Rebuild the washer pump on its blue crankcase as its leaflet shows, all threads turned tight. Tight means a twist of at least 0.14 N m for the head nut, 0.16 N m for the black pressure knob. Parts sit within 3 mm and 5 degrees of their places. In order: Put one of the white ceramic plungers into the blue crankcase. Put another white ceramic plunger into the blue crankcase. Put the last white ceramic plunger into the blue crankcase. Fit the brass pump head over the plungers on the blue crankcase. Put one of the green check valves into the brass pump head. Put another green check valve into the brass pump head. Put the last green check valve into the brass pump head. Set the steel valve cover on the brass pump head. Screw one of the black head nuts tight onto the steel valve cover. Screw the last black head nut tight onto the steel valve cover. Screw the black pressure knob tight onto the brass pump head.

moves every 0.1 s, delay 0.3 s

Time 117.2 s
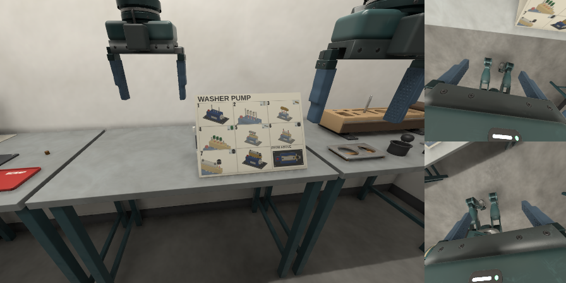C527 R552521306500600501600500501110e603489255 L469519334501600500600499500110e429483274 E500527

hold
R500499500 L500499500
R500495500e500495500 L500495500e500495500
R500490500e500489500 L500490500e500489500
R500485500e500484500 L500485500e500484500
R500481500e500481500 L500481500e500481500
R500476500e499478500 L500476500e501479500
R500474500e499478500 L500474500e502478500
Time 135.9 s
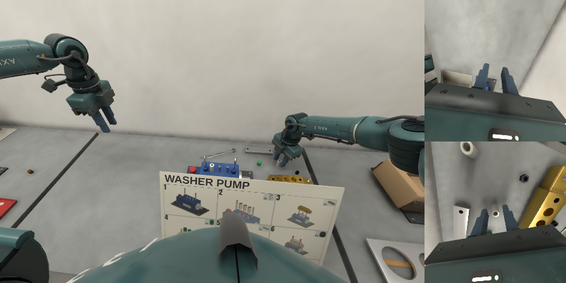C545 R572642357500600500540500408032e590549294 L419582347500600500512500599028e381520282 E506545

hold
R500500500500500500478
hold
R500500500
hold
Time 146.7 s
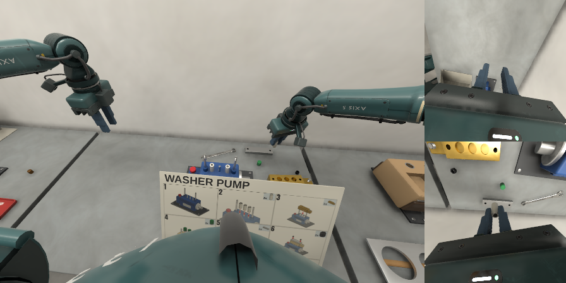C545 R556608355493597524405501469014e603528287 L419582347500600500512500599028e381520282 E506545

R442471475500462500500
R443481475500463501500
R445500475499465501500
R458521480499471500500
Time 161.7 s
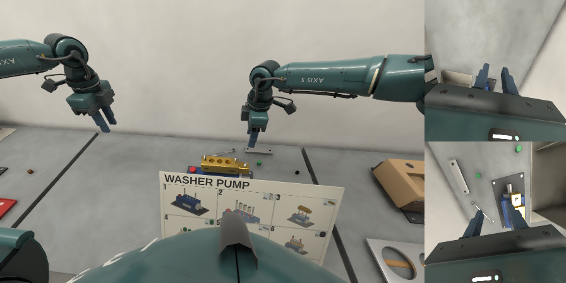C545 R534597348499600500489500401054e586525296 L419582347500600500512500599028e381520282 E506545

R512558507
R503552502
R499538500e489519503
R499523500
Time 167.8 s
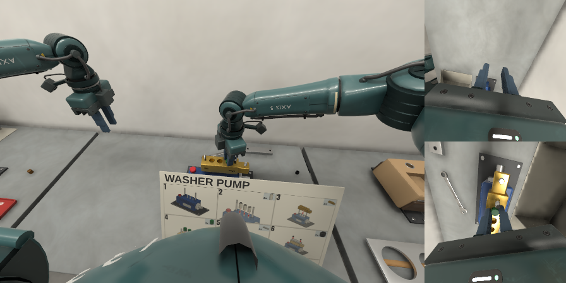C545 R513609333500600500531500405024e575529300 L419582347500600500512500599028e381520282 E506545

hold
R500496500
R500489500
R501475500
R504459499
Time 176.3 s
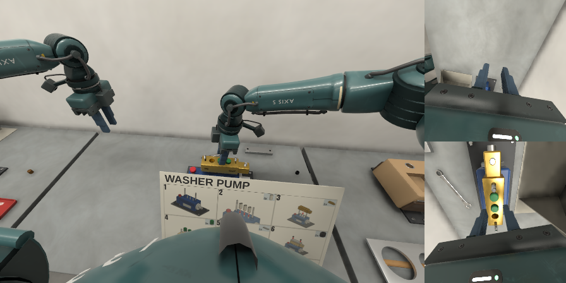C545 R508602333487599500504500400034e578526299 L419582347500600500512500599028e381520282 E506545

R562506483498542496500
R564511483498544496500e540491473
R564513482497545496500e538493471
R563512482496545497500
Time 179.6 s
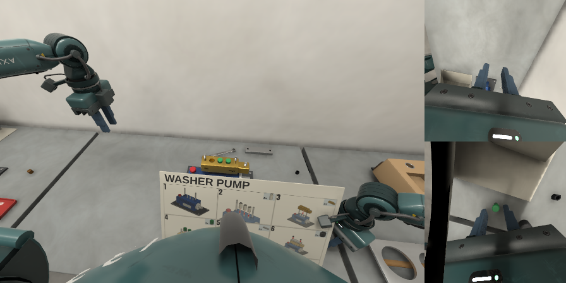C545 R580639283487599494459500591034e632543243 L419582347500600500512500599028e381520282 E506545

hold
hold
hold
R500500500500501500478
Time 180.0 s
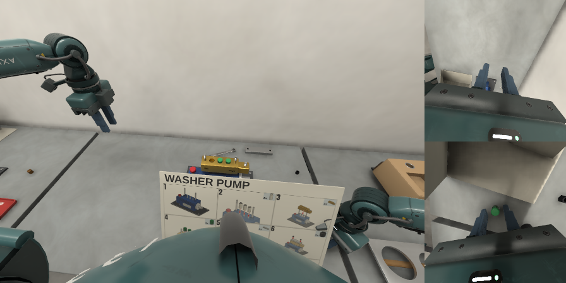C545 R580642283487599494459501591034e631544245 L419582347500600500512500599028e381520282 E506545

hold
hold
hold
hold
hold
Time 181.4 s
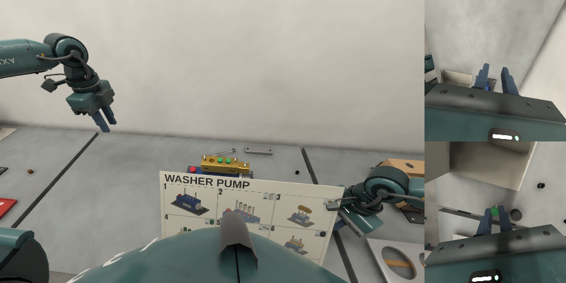C545 R585628291487599495464500593016e633541240 L419582347500600500512500599028e381520282 E506545

R454473534501508500500
R442476524501508499500e480489543
R438478519500508500500e474487546
R437478517500508500500
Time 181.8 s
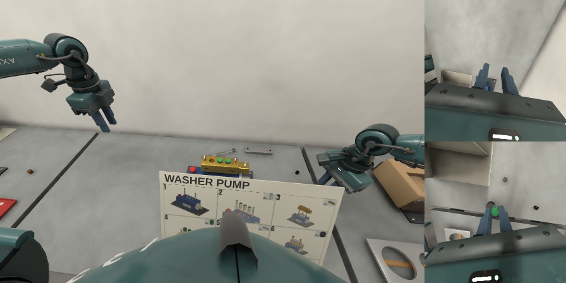C545 R581615311486599496475500597016e629538252 L419582347500600500512500599028e381520282 E506545

R437478517500508500500
R437478517500508500500
R437478518501508501500
R437478517501508501500
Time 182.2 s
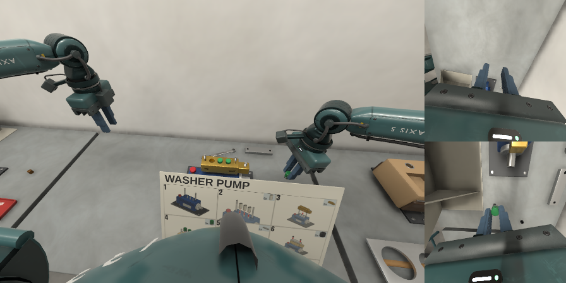C545 R552605320487599498488500599016e615532275 L419582347500600500512500599028e381520282 E506545

R437478517500508500500e451486532
R437479517500508500500
R436482518501508500500
R443495515501507501500
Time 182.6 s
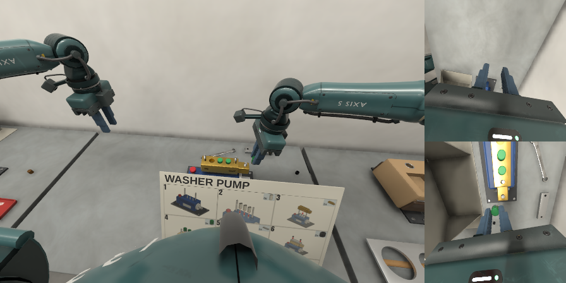C545 R528596327486599500498500600016e602529287 L419582347500600500512500599028e381520282 E506545

R456516511500505501500
R473527507500503501500
R489525504
R499516501
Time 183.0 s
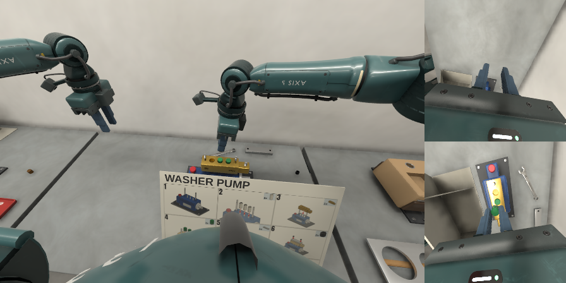C545 R502593334487599501510500600016e575527300 L420582347500600500512500599028e381520282 E506545

hold
R501502500
hold
hold
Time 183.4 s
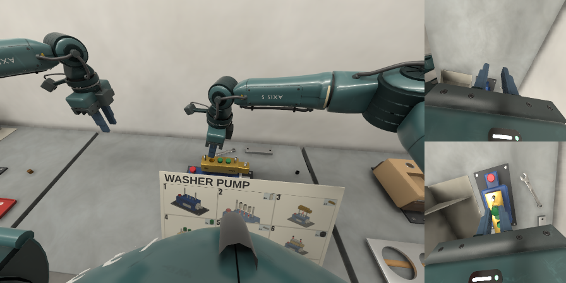C545 R498600335486599501511500599016e572530301 L419582347500600500512500599028e381520282 E506545

R500504500
R500509500
R500512500
R500512500
R500513500
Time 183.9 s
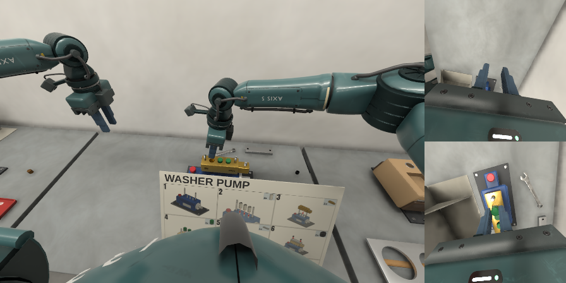C545 R498602335486599501511500599016e572531301 L419582347500600500512500599028e381520282 E506545

R500513500
R500511500
R500507500
hold
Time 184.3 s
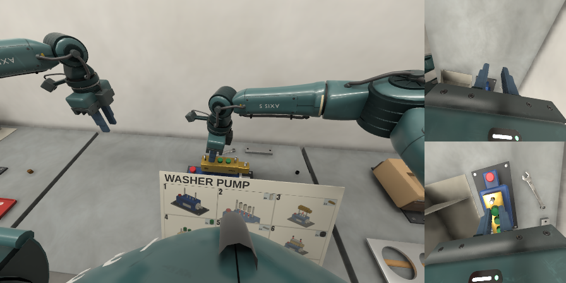C545 R499607335486599501511500599016e571534302 L419582347500600500512500599028e381520282 E506545

hold
hold
R501502500500500500514
hold
hold
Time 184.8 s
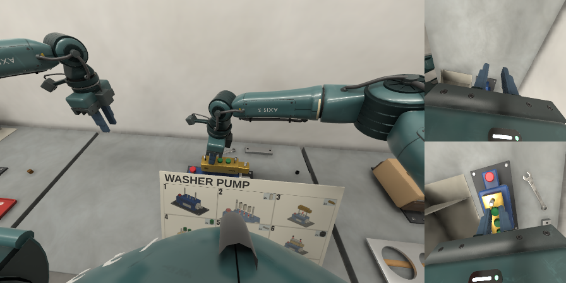C545 R498609335486599502511500599016e571535302 L419582347500600500512500599028e381520282 E506545

hold
R500498502
R500491502
R500475501
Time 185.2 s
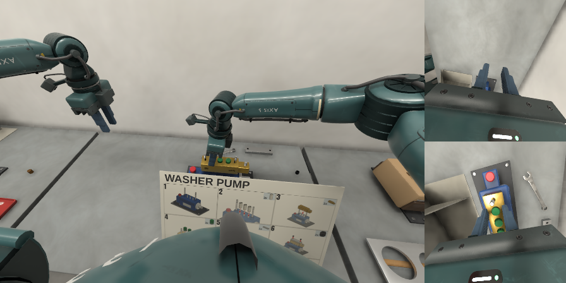C545 R498609335486599502511500599030e571535302 L419582347500600500512500599028e381520282 E506545

R500457500
R501443499500493498500
R501435499500481496500
R510436498500472494500
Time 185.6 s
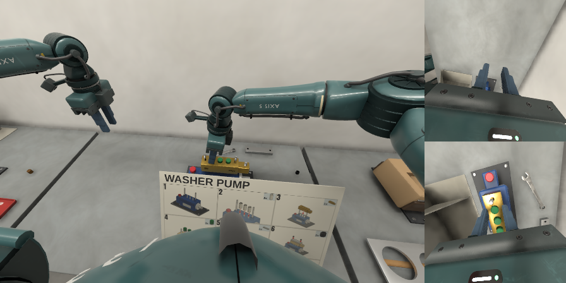C545 R499604335486599502511500599030e572533301 L419582347500600500512500599028e381520282 E506545

R527444496500467493500
R542461496501468494500
R548483495502471495500
R541500496502479496500
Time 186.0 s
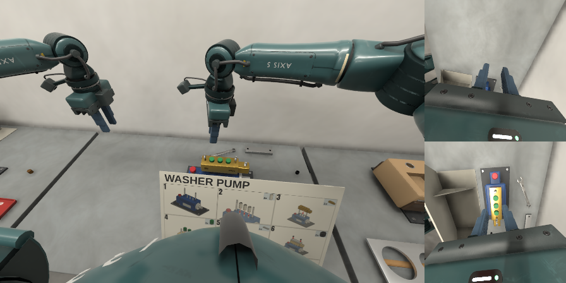C545 R500579335491600499487499599030e572520299 L419582347500600500512500599028e381520282 E506545

R526508498501488497500
R512508499500494498500
R504504499
hold
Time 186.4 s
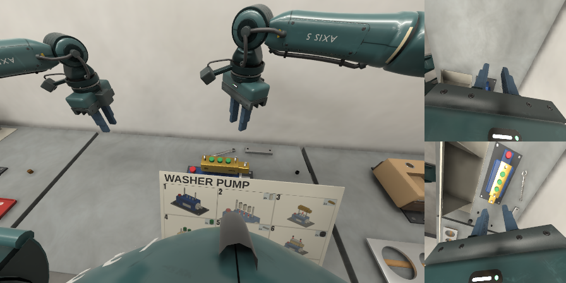C545 R519569333499600500447499585030e585516294 L419582347500600500512500599028e381520282 E506545

R500500500
hold
B498500504
B495500515
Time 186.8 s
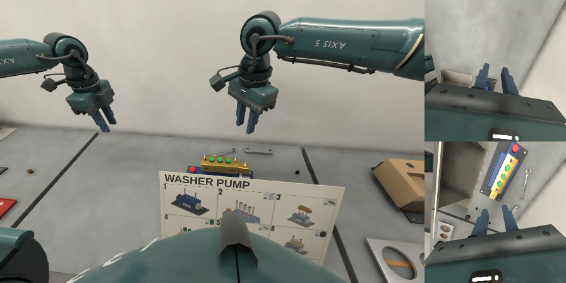C545 R521571332500600500444500583030e586517294 L419582347500600500512500599028e381520282 E506545

B491499530
B487498546
B484498558
B482497567
B480497571
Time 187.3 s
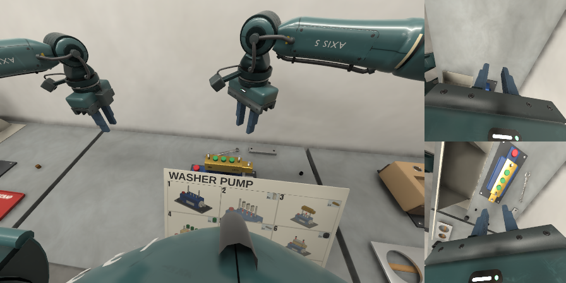C545 R521571332500600500444500583030e586517294 L419582347500600500512500599028e381520282 E506545

B480497571
B481497567
B483497560
B486498548
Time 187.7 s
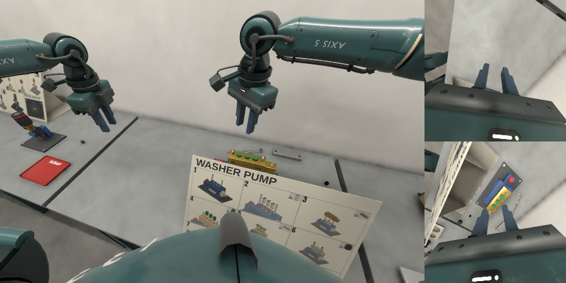C545 R521571332500600500444500583030e586517294 L419582347500600500512500599028e381520282 E506545

B491499534
B496500518
hold
hold
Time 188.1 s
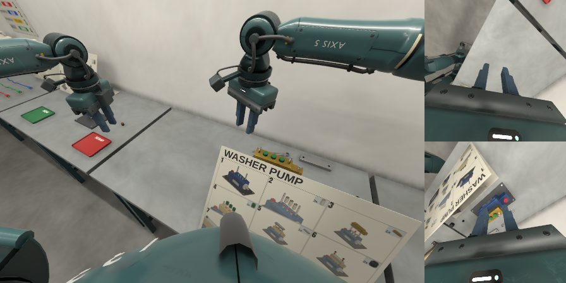C545 R521571332501600500444500583030e586517294 L419582347500600500512500599028e381520282 E506545

hold
hold
hold
hold
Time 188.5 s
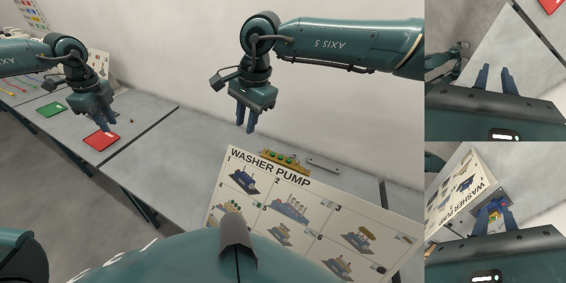C545 R521571332500600500444500583030e586517294 L419582347500600500512500599028e381520282 E506545

hold
E490500
E465500
E431500
E402500
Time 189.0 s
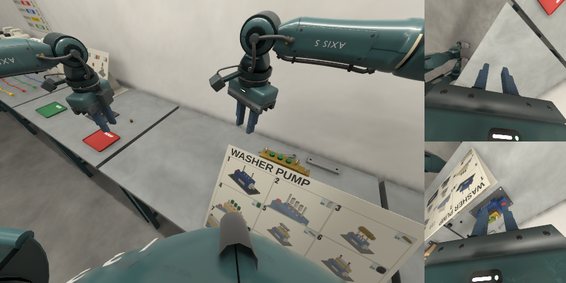C545 R521571332500600500444500583030e586517294 L419582347500600500512500599028e381520282 E506545

E388500
E394500
E420500
hold
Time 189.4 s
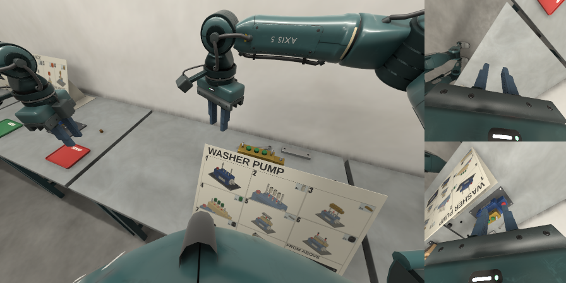C545 R497571335500600500427500569030e569517312 L395582326500600500489500599028e372520255 E493545

hold
hold
hold
hold
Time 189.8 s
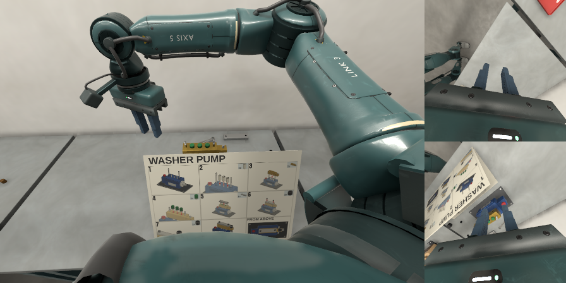C545 R457571326500600500407500537030e532517332 L365582280500600500453500588028e370520205 E472545

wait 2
R504503504500501500540
R510506510500503500540
R519512520500507500540
R527517529500511500540
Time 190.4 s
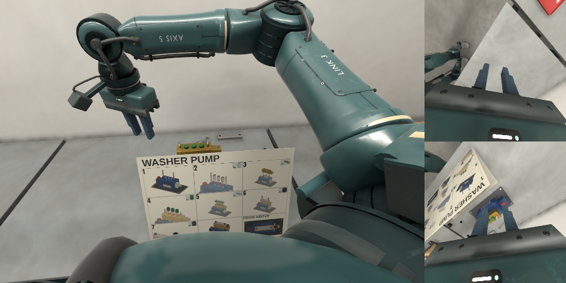C545 R455571326500600500406500535031e530517333 L364582277500600500451500587028e371520202 E470545

R535522537500516500536
R539524542500518500500
R542526544500519500500
R542526545500519500500
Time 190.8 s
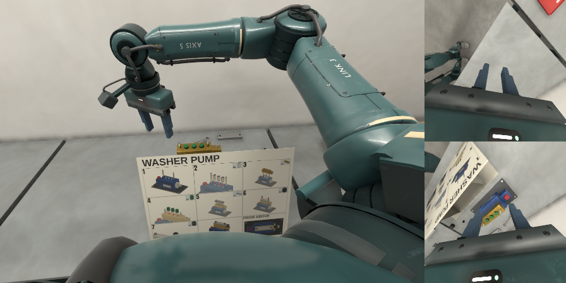C545 R466578337500600500413500549067e541521335 L364582277500600500451500587028e371520202 E470545

R542527544500520500500
R542526544500520500500
R542527544500519499500
R542526545501519499500e517511498
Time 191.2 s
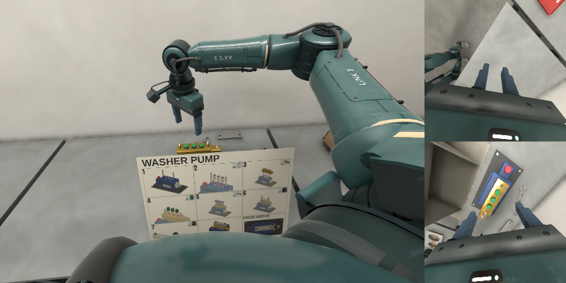C545 R481588354500600500427500569085e553526336 L364582277500600500451500587028e371520202 E470545

R542526544501519500500e514509498
R542526544500519500500
R541528543500519500500
R539532542501519500500
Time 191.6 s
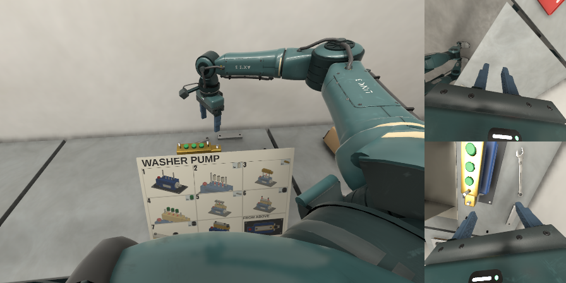C545 R499599372500600500450500587085e562532335 L364582277500600500451500587028e371520202 E470545

R533540537501519500500
R527548529500517500500
R516551518500513500500
R507548509501507500500
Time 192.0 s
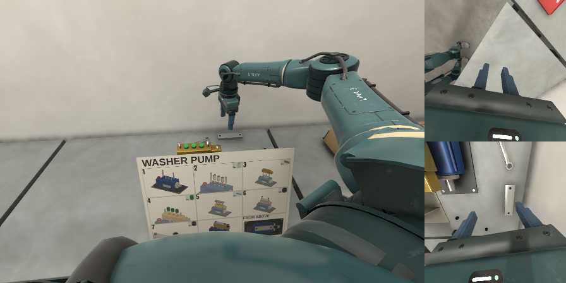C545 R518614392500600499480500598085e563541335 L364582277500600500451500587028e371520202 E470545

R501536503501503500500
R499522500
R498510500
hold
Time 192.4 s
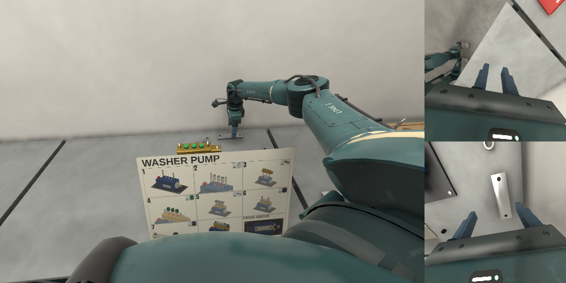C545 R523632397500600499492501600085e557550335 L364582277500600500451500587028e371520202 E470545

hold
hold
R500504500
R500509501
R499516501500499500500
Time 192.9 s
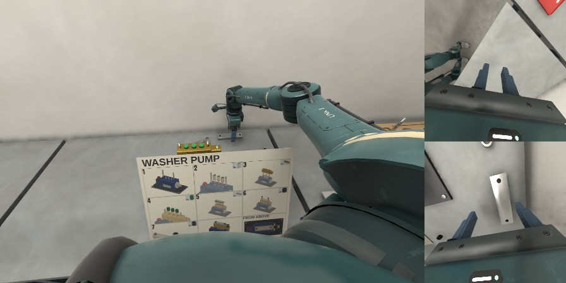C545 R523636397500600500493500600085e554554335 L364582277500600500451500587028e371520202 E470545

R499519501
R500517500
R500511500
R500505500
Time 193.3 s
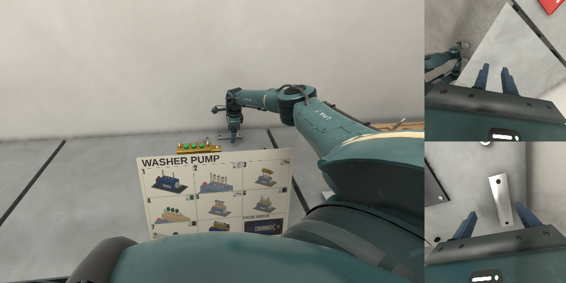C545 R522640398500600500492500600085e552556335 L364582277500600500451500587028e371520202 E470545

hold
hold
R500500500
hold
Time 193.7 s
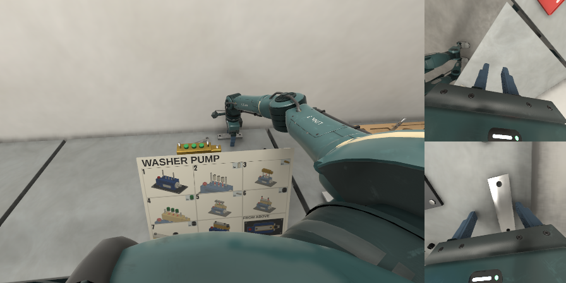C545 R522645398500600500492500600085e548560334 L364582277500600500451500587028e371520202 E470545

R500500500500499500460
R500500500500499500460
R500500500500500500460
R500500500500501500460
R500500499500500500460
R500501499500500500460
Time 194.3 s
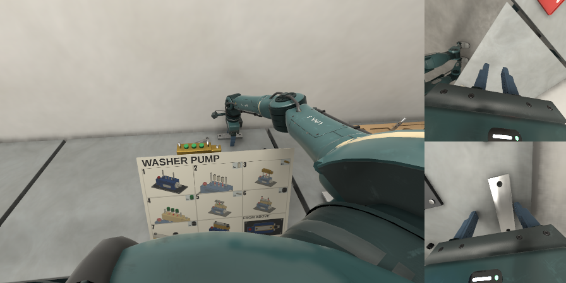C545 R522645398500600500491500600075e549560334 L364582277500600500451500587028e371520202 E470545

R500501499500500500460
R500501499500500500460
hold
R500500500
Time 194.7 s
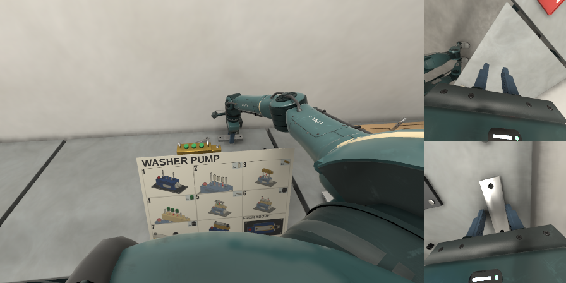C545 R522645398500600500492500600035e549560334 L364582277500600500451500587028e371520202 E470545

R500496500
R500489500
R500474501
R499456500
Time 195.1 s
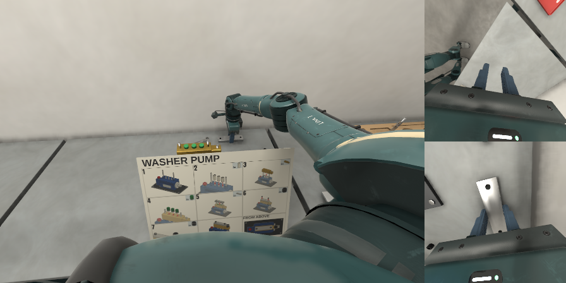C545 R522645398500600500492500600034e549560334 L364582277500600500451500587028e371520202 E470545

R495442496
R488436489
R478439480
R468448470e511469499 Le500500500
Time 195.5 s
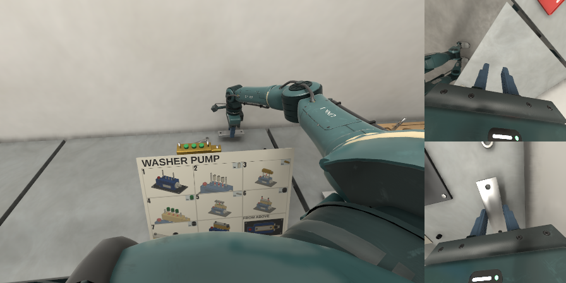C545 R522632397500600500492500600034e555553335 L364582277500600500451500587028e371520202 E470545

R460458462e503474500
R455465458e495479501
R453469456
R452471455
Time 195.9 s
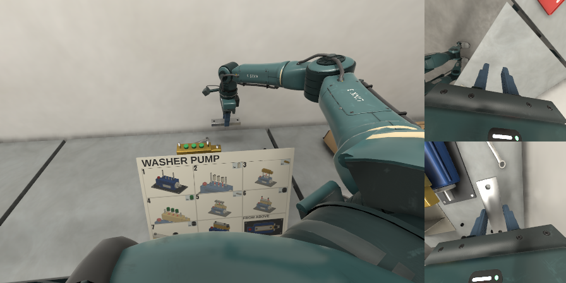C545 R512609387500600500492499600034e563539335 L364582277500600500451500587028e371520202 E470545

R454475457
R457481460
R468492470
R482504483
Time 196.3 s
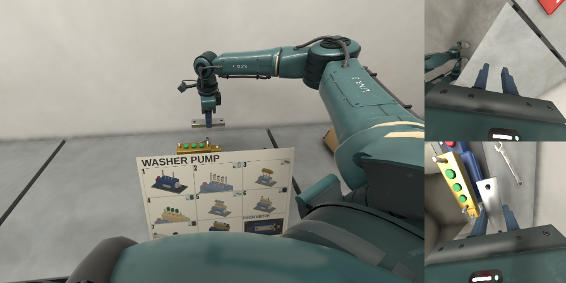C545 R493597369500600500492500600034e560531335 L364582277500600500451500587028e371520202 E470545

R493508494
R498505498
hold
hold
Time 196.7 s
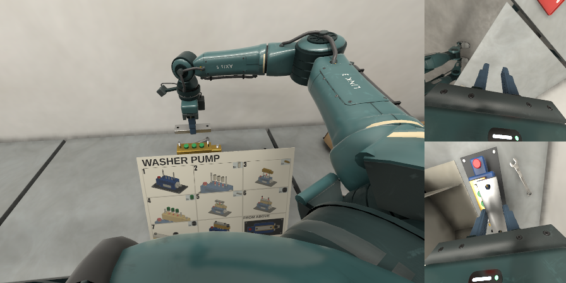C545 R482595358500600500492500600034e553529336 L364582277500600500451500587028e371520202 E470545

hold
R501500494
R502501487
R502501485500501500500
R502501487
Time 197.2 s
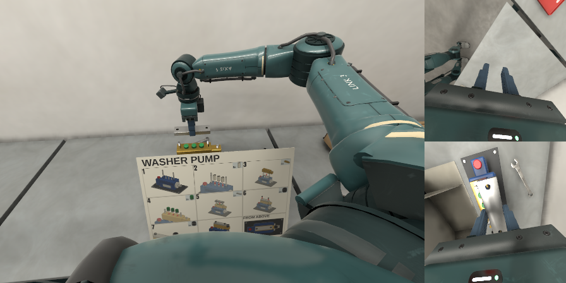C545 R481596358500600500492500600034e552530336 L364582277500600500451500587028e371520202 E470545

R502502490
R501503493
R500505496
R500509499
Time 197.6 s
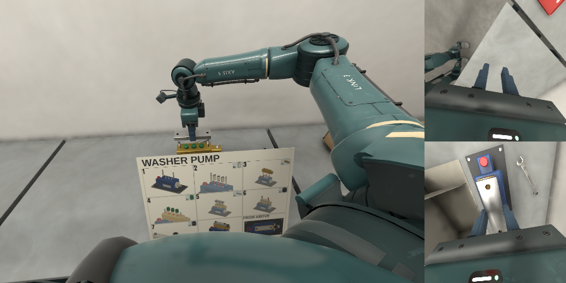C545 R482598352500600500492500600034e554530336 L364582277500600500451500587028e371520202 E470545

R500515500
R500520500e496506501
R501524500
R500526499
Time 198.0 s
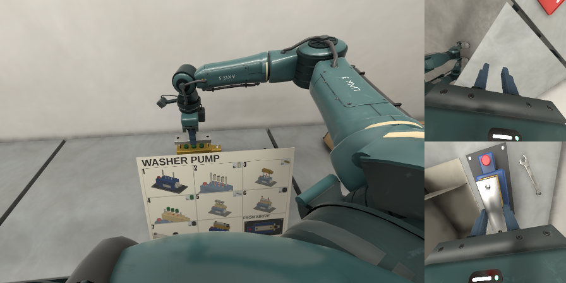C545 R482601351499600500492500600034e555531336 L364582277500600500451500587028e371520202 E470545

R500514501
hold
hold
hold
